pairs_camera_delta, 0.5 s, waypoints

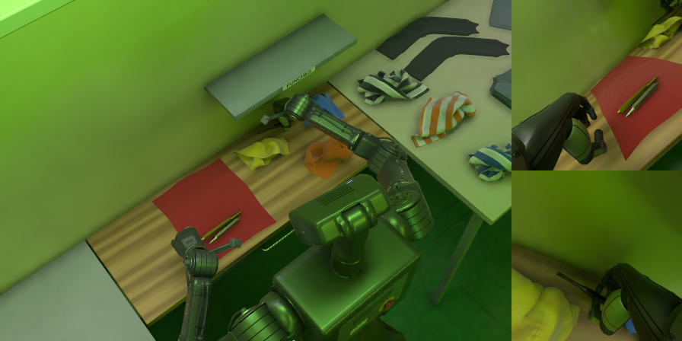R 86 -149 1999, 5 56 83, -36 -76 54, 2, tips 18 34 106, 18 57 108, 6 45 63, -10 43 56, -22 41 51. L -173 222 1736, -3 41 91, 47 81 -35, 10, tips 18 -29 107, 18 -65 107, 6 -43 74, -10 -40 66, -21 -39 60. Base. Camera 2433, -5 -55 -83

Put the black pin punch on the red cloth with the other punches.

R: position x=+29 y=+31 z=-31 rotation rx=-0.3 ry=-3.4 rz=-5.2 grip=-2 thumb thumb_x=+0 thumb_y=+5 thumb_z=-2 index index_x=+1 index_y=-8 index_z=-5 middle middle_x=+0 middle_y=+0 middle_z=+0 ring ring_x=+0 ring_y=+0 ring_z=+0 little little_x=+0 little_y=+0 little_z=+0 | L: position x=-3 y=+4 z=-3 rotation rx=-1.2 ry=+2.3 rz=+2.8 grip=+56 thumb thumb_x=-3 thumb_y=+41 thumb_z=+17 index index_x=-3 index_y=-38 index_z=+17 middle middle_x=+0 middle_y=+0 middle_z=+0 ring ring_x=+0 ring_y=+0 ring_z=-1 little little_x=+0 little_y=+0 little_z=+0 | base forward=+0 left=+0 turn_left=+0.0
